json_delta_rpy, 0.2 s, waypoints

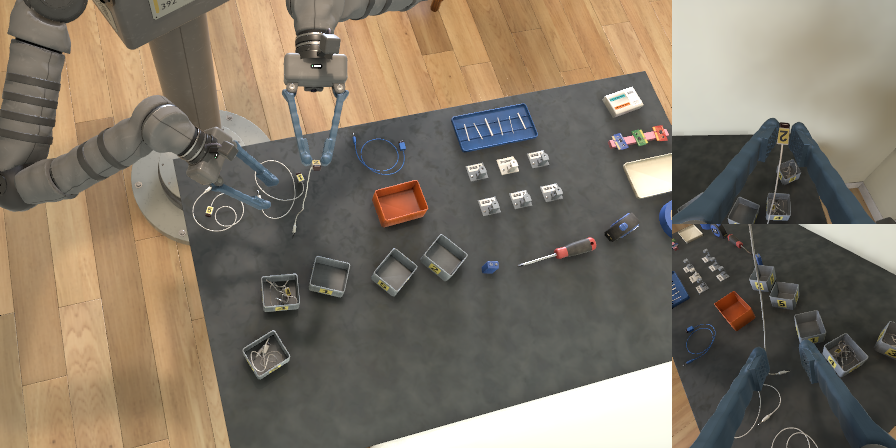R 530 -108 1050, 61 46 -64, 61 -80 0, 36. L 614 -67 1301, 78 -53 -32, -56 -83 0, 13. Camera 941 -390 2226, -22 28 -93, 60 80 10

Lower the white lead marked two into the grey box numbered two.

{"right": {"position": {"x": 0.1, "y": 9.4, "z": -1.5}, "rotation": {"roll": 0.0, "pitch": 0.0, "yaw": 1.2}}, "left": {"position": {"x": 0.5, "y": -0.5, "z": 9.7}, "rotation": {"roll": -0.3, "pitch": -0.3, "yaw": -1.1}, "grip": 0.06}}
